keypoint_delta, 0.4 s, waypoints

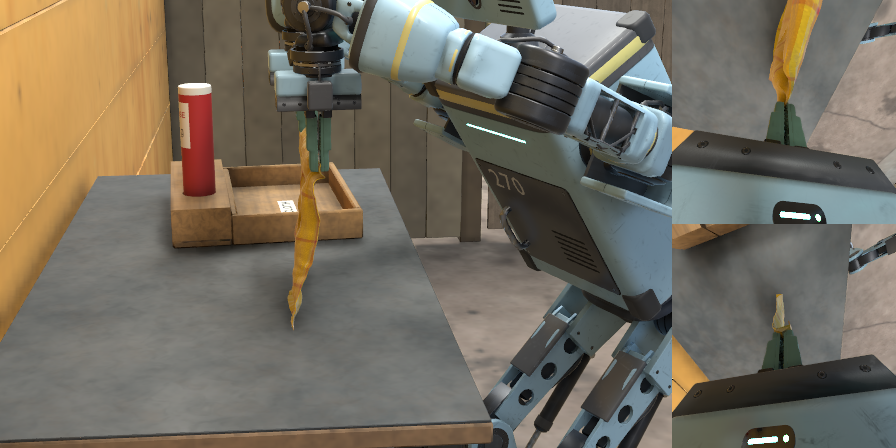R -49 339 1680, -1 100 0, 99 1 10, 3. L -28 339 1467, 0 100 -1, 100 0 10, 3. Base. Camera 572, 0 28 96, 100 1 0

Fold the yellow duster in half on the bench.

R552540505505501502496501501 L552541505505500501497500500 B500500500
